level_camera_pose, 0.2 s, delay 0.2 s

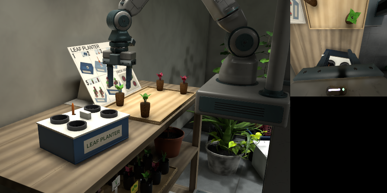R -89 242 984, 0 100 0, 93 0 -37, 59. Base. Camera 404, 0 28 96, 100 -1 0
R478561496500600500593500463059 B500500500

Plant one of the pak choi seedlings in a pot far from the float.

R495563510500600500579499438059
